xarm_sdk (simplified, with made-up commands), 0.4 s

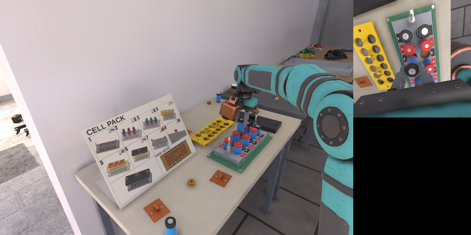R 363 -619 126, 0 0 -100, -94 35 0, 31. Base. Camera 292 273 605, 36 -81 -46, -92 -39 -5
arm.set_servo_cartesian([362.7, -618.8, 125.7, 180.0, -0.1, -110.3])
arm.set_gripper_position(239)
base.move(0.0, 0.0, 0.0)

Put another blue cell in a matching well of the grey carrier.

arm.set_servo_cartesian([362.6, -618.5, 87.2, 180.1, -0.1, -110.3])
arm.set_gripper_position(162)
base.move(0.0, -0.1, 0.0)
